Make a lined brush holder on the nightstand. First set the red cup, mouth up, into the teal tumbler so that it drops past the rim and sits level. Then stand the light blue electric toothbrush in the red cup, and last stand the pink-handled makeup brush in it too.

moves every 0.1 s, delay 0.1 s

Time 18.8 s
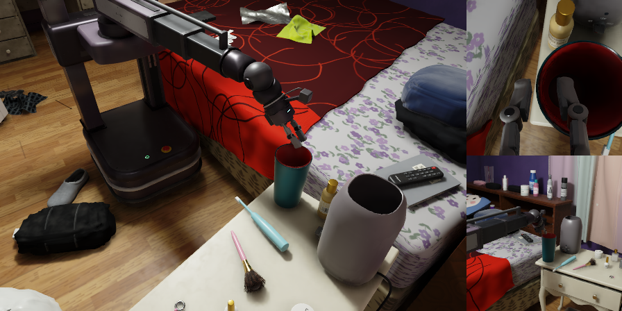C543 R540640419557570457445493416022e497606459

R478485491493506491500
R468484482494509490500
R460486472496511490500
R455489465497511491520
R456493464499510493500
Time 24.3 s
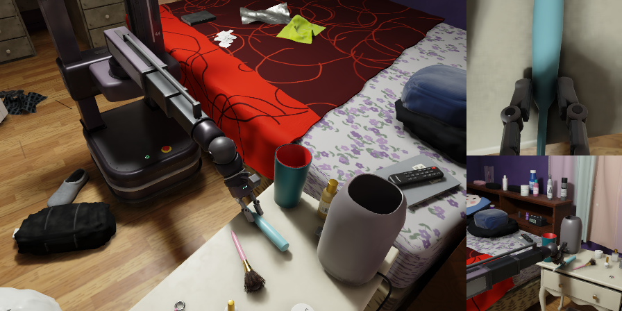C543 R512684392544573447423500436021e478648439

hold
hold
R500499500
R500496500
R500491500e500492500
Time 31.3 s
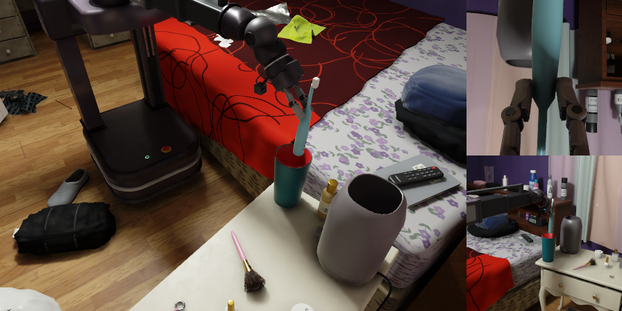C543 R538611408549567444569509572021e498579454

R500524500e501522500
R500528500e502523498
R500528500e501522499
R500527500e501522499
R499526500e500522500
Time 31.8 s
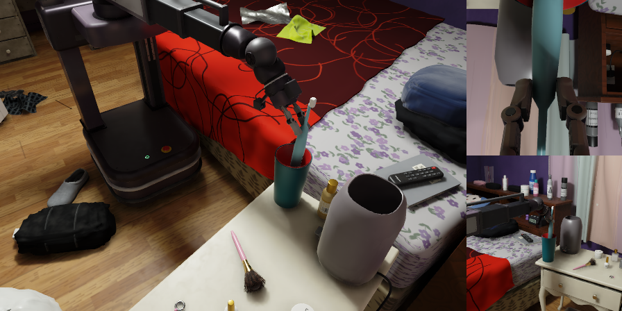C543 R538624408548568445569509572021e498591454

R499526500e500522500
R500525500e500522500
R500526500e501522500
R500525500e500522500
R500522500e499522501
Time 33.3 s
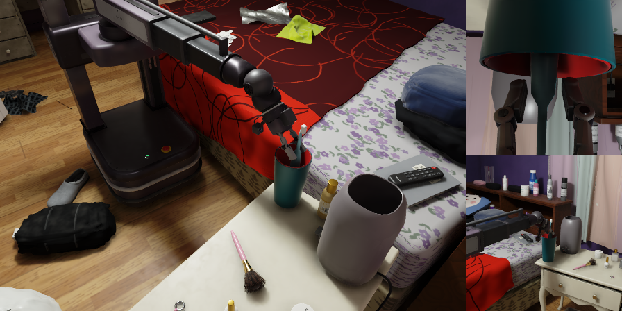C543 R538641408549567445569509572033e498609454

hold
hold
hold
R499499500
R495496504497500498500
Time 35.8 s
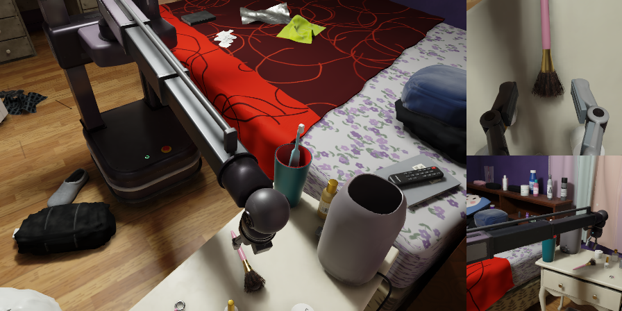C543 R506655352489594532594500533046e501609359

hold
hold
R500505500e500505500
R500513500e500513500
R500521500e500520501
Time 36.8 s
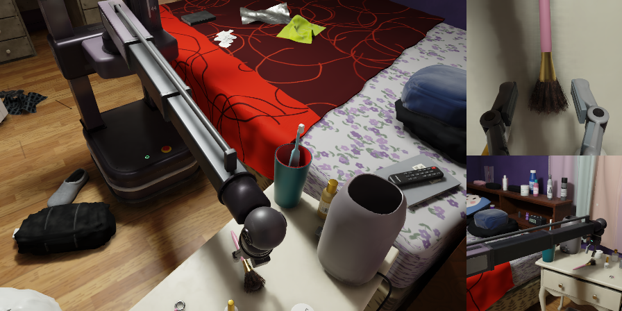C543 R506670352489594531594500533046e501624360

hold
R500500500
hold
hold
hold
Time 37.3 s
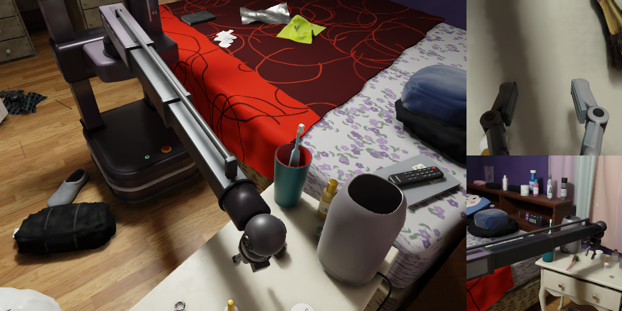C543 R506672352489594532594500533046e501626359

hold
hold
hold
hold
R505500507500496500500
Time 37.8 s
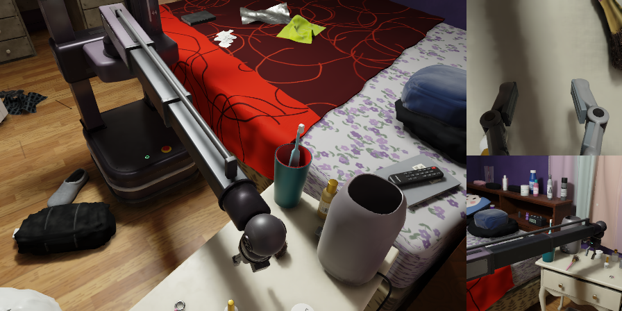C543 R506672352489594532594500533046e501626359

R510500515500491500500
R517500525499484500500
R522500531499479500500
R523500533500478500500
R520500529501480500500
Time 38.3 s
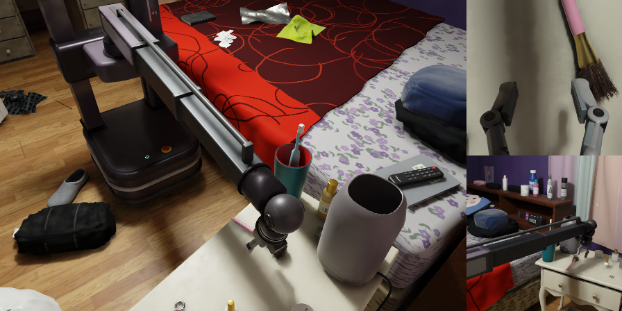C543 R515672365480594527580500559046e513626374

R515500522501485500500
R512500516500489500500
R506499508
R502499503
hold
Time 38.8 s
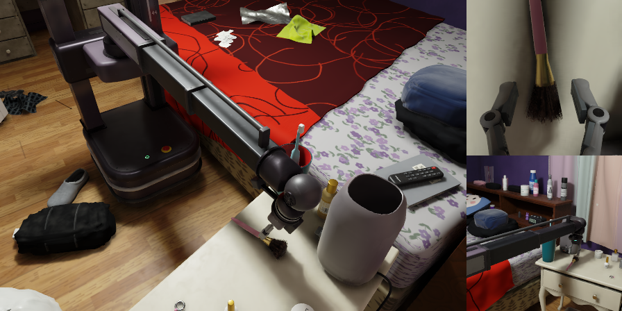C543 R520672372476594523569500572046e519626382

hold
R500503500
R500509500e501510500
R500517500e500517500
R500523500e500521501
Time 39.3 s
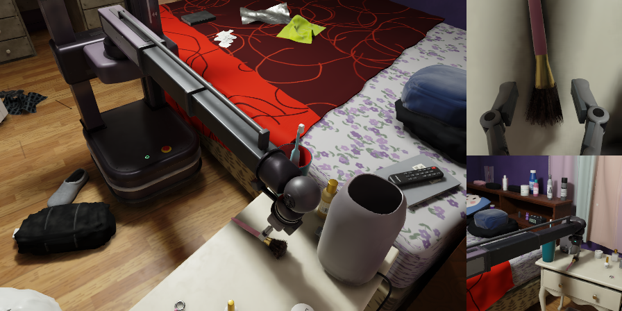C543 R520675372476594523569500572046e519629382

R500524500e500523500
R500521500e501521500
R500513500e501514500
Re501505500
hold
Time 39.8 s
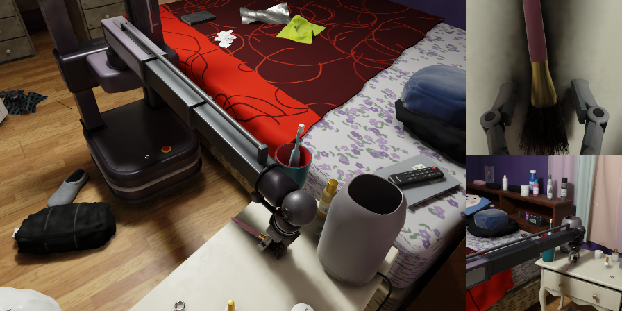C543 R520684372476594524569500572046e519638382

hold
R500500500
hold
R500500500500500500460
R500500500500500500460
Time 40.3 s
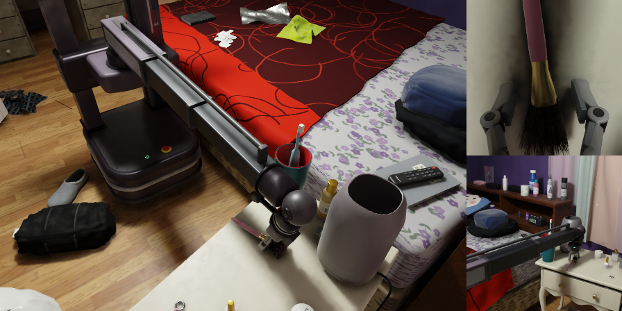C543 R520684372476594523569500572046e519638382

R500500500500500500460
R500500500500500500460
hold
hold
hold
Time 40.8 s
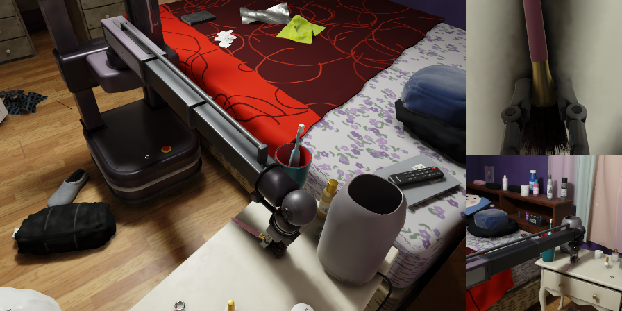C543 R520684372476594523569500572021e519638382

hold
R500499500
R500495500e501495500
R500488500e501488500
R500480500e501482500
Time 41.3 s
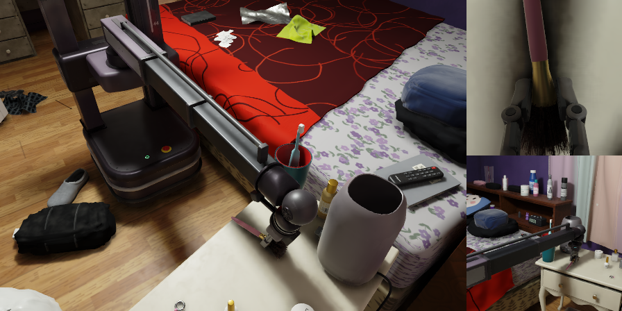C543 R520682372476594523569500572020e519636382

R500475500e501478499
R500470500e503477498
R500471500e502478498
R500471500e502478499
R500472500e501478500
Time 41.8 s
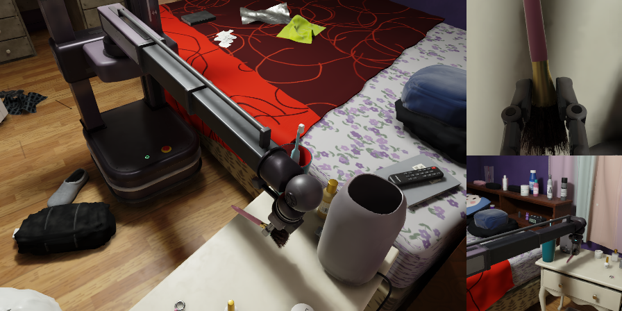C543 R520669372475594525569500572020e520623382

R500472500e501478500
R500472500e501478499
R500472500e501478499
R500472500e501478499
R500472500e501478499
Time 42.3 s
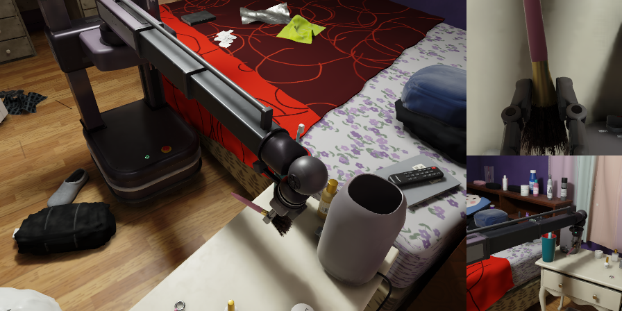C543 R520656372475594524569500572020e520611382

R500473500e500478500
R500477500e499478501
R500484500e499484501
R499493500
hold
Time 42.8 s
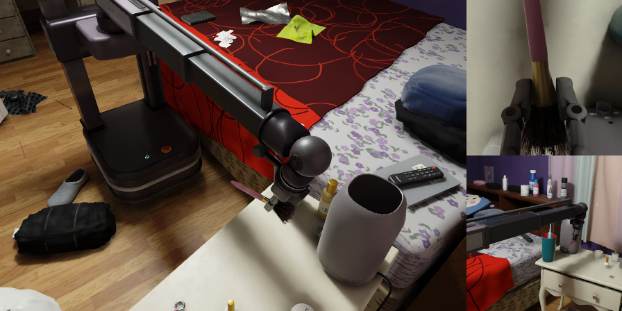C543 R520647372476594523570500572020e519601382

hold
hold
hold
R500503504495499496500
R500506509488499492500
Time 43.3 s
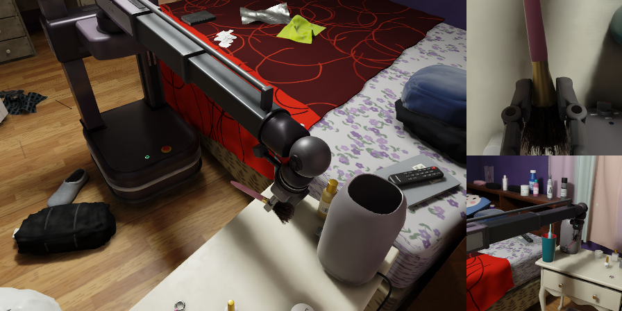C543 R520648372477595521569500572020e518601384

R499507517480499486500
R498505521474499481500
R497498524471498478500
R496490525470499478500
R494482527470499477500
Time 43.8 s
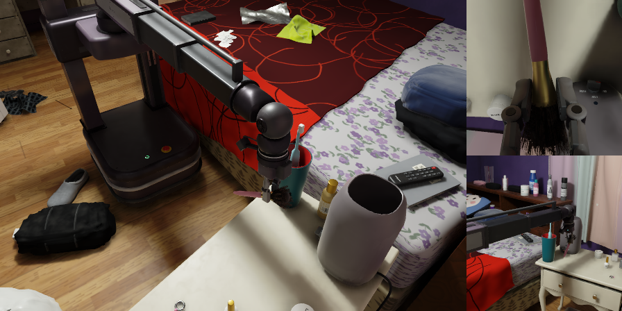C543 R519649383509596475569511571020e501601417

R493474528471499477500
R492466530472499476500
R491460531472499476500
R490455534472499477500
R492453536474499477500
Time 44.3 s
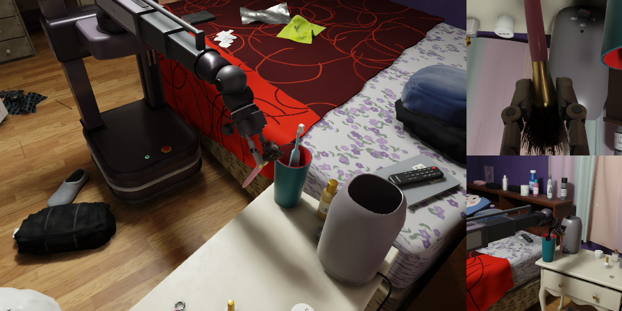C543 R515631400544560434574517565020e479601453

R498453538479498476500
R507458537484498475500
R523471528494499478500
R537485517502498483500
R537494506506498488500
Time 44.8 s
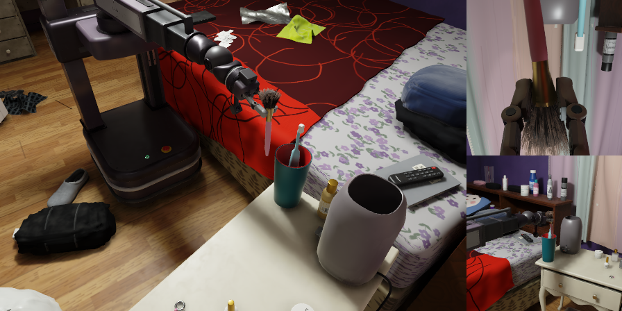C543 R523613416562524425577500564020e477602472

R528498502506499492500
R515499501
hold
hold
hold
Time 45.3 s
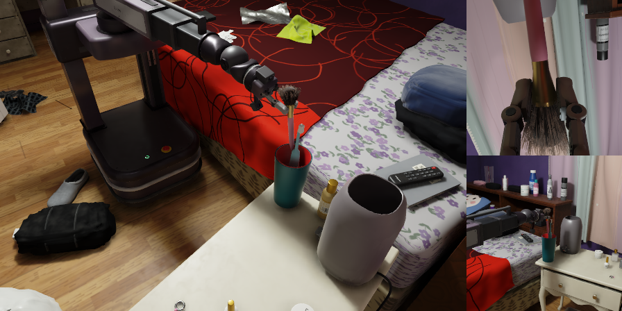C543 R530613416564523427576491564020e483602471

hold
R500504499e499503499
R500510499e499510499
R500518500e499517499
R500525500e500521500
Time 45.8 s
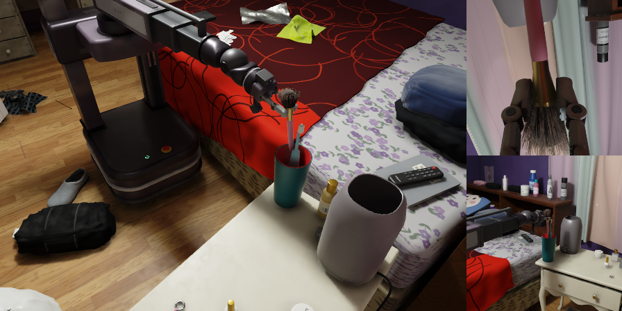C543 R530617416564523427576491564020e483605471

R500530500e500523499
R500528500e500522499
R500526500e500522499
R500525500e500522500
R500525500e499522500
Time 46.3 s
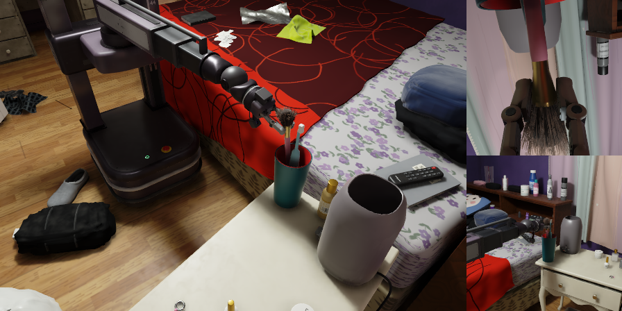C543 R530630416564525427576491564020e483618471

R500525500e499522500
R500525500e499522500
R500522500e499522500
R500515500e499519500
R500507500
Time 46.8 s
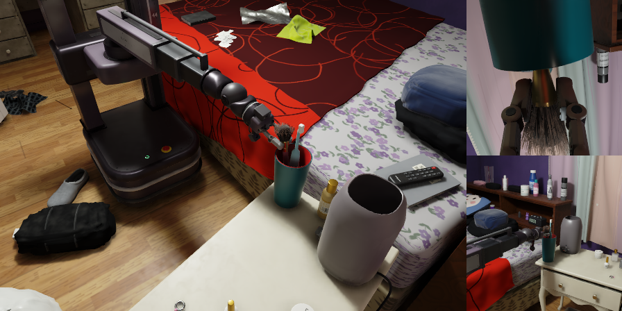C543 R530642416564523427576491564020e483630471

hold
hold
R500500500500499500518
hold
R500500500500500500500
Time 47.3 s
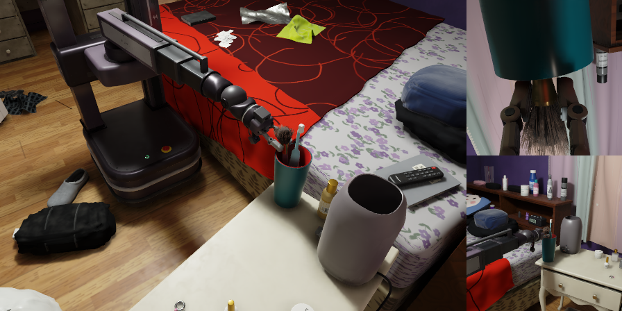C543 R530642416565523428575491565030e483630471

hold
hold
hold
R497500503
R493499507500500499500
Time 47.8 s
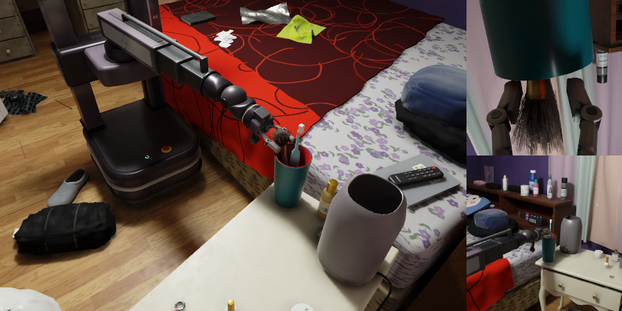C543 R530642417565523428576491565039e482630471

R488498513499500499500
R482496520498500499500
R475495527498500498532
R470494533498500497500
R471495532497500498500
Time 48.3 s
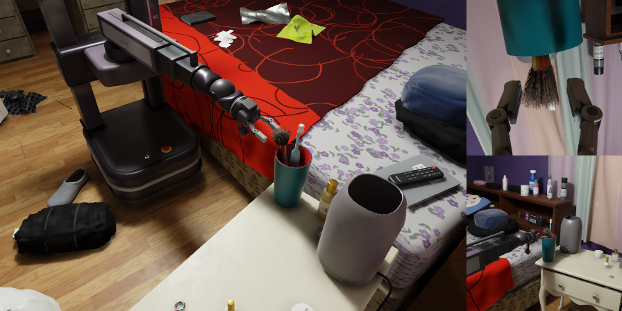C543 R519640429565519427575491565046e471630484

R477496525498500498500
R486498515499500499500
R495499506
hold
hold
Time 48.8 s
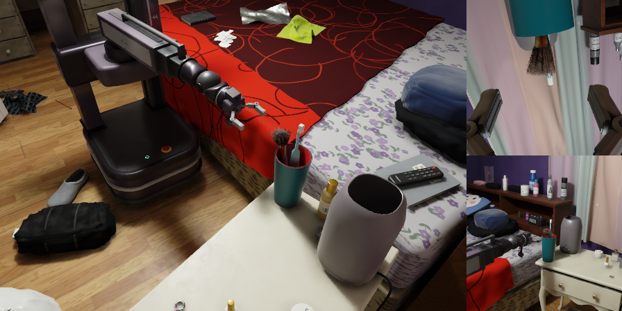C543 R512639436566517427575491565070e464630491

hold
hold
hold
hold
hold
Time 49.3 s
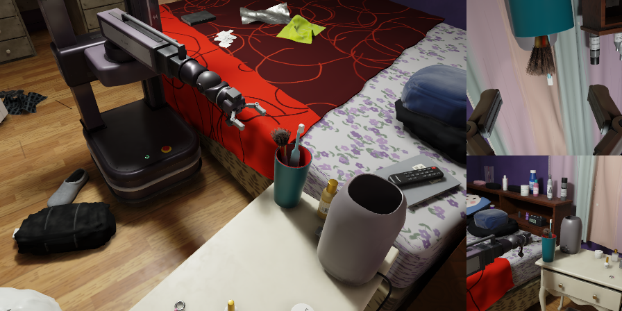C543 R512639436566517427575491565070e464630491

hold
hold
hold
hold
hold
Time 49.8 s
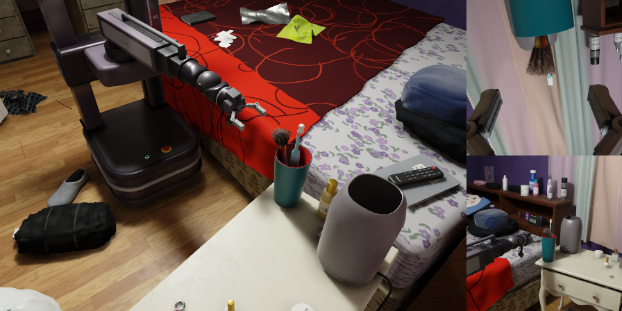C543 R512639436566517427575491565070e464630491

hold
hold
hold
hold
hold
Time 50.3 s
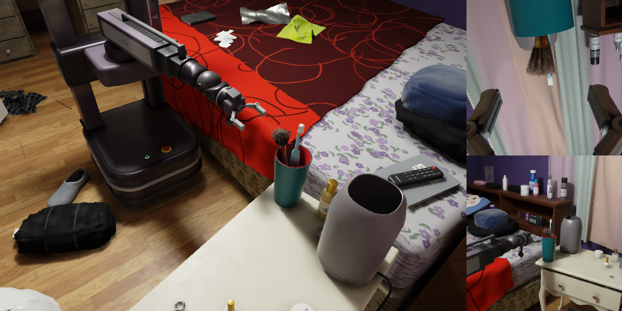C543 R512639436566517427575491565070e464630491

done
